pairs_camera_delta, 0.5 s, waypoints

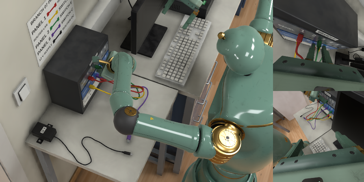R 160 -303 1729, -55 79 25, -67 -60 43, 110. L -147 -97 1720, -48 2 87, 38 -90 23, 22. Base. Camera 1526, 1 -59 -81

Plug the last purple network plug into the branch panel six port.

R: position x=+0 y=+0 z=-1 | L: position x=+57 y=+19 z=-44 rotation rx=-0.1 ry=-1.4 rz=-2.7 | base forward=+0 left=+0 turn_left=+0.0
